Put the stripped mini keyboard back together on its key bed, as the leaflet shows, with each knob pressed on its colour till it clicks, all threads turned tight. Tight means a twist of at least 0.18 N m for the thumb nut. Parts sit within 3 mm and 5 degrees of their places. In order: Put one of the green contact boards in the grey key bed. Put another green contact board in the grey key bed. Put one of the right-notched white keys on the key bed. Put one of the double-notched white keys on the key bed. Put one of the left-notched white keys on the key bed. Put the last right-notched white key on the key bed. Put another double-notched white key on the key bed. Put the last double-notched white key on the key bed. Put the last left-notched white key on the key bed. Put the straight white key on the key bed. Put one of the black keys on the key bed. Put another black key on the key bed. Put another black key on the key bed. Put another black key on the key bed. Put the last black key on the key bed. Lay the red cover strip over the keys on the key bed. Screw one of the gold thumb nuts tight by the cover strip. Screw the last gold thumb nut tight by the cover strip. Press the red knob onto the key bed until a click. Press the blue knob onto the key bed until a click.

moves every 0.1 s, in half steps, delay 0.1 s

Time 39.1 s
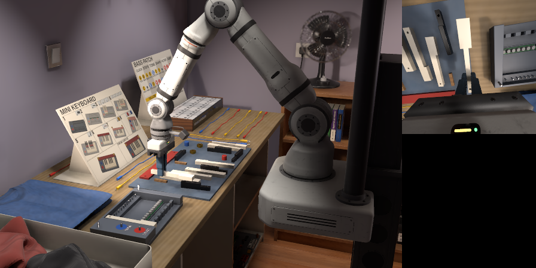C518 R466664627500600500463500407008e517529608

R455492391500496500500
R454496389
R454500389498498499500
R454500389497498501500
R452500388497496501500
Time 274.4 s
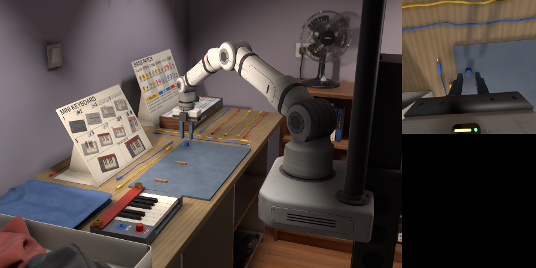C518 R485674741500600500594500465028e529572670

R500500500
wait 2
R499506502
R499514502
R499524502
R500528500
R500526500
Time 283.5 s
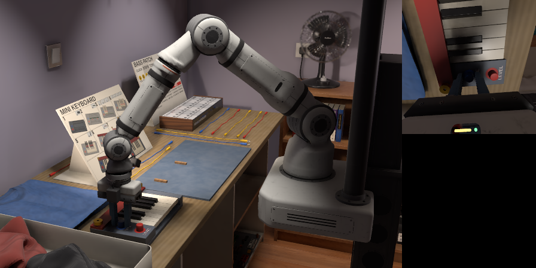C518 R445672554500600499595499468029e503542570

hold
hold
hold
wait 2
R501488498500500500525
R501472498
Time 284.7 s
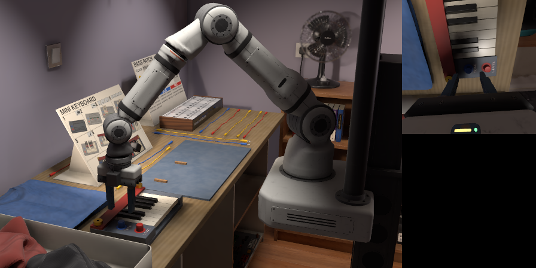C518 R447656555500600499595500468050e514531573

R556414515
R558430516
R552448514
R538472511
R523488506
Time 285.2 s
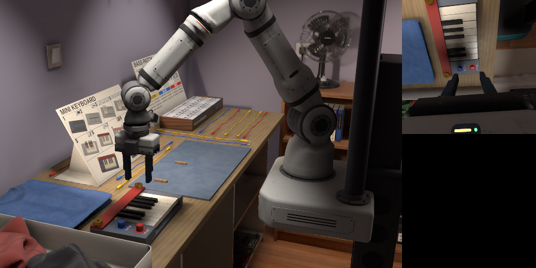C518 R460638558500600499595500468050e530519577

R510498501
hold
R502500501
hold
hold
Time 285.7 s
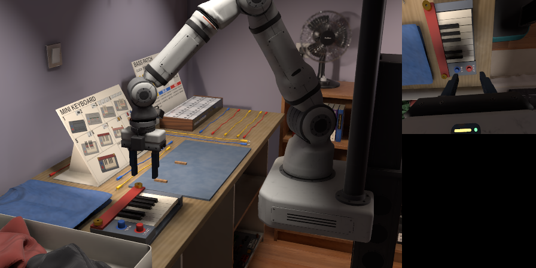C518 R462637559500600500595499468050e531518577

hold
hold
hold
hold
hold
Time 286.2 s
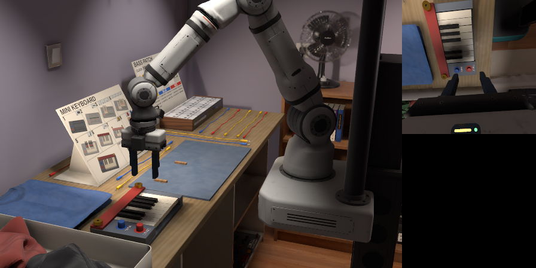C518 R462637559501600500595499468050e531518577

done
